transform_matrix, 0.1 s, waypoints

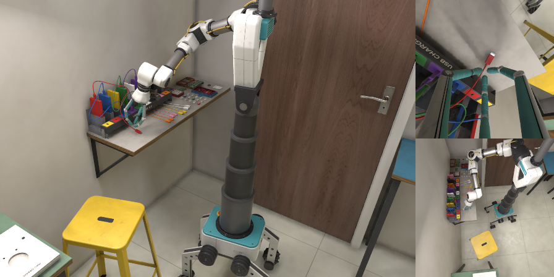R 559 -3 874, 31 3 -95, -8 100 0, 13, tips 0 -13 199, 11 7 199, -11 6 199. Base. Camera -278 1327 1737, 27 -81 -52, -94 -34 4
matrix: -0.949 -0.084 0.305 0.559 -0.079 0.997 0.027 -0.003 -0.307 0.001 -0.952 0.874; gripper: 0.013; thumb: 0.000 -0.013 0.199; index: 0.011 0.007 0.199; middle: -0.011 0.006 0.199
base: 0.000 0.000 0.000

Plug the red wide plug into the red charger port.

matrix: -0.948 -0.084 0.306 0.565 -0.079 0.996 0.027 -0.002 -0.307 0.001 -0.952 0.860; gripper: 0.014; index: 0.011 0.006 0.199; middle: -0.011 0.007 0.199
